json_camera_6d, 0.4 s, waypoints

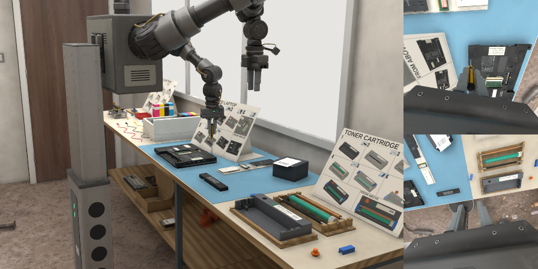R 194 -176 1616, 0 97 24, 48 21 -85, 30. L 51 -14 2157, -1 97 24, -97 5 -22, 14. Base. Camera 1457, 0 -97 -24
{"right": {"position": [0.194, -0.176, 1.616], "rotation": [0.879, -0.114, 0.464, 0.477, 0.210, -0.853], "gripper": 0.030}, "left": {"position": [0.051, -0.014, 2.157], "rotation": [0.227, 0.231, -0.946, -0.974, 0.048, -0.221], "gripper": 0.014}, "base": [0.000, 0.000, 0.000]}

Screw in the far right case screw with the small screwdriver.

{"right": {"position": [0.195, -0.176, 1.617], "rotation": [0.879, -0.114, 0.464, 0.478, 0.210, -0.853], "gripper": 0.030}, "left": {"position": [0.050, -0.012, 2.159], "rotation": [0.192, 0.231, -0.954, -0.981, 0.048, -0.186], "gripper": 0.000}, "base": [0.000, 0.000, 0.000]}
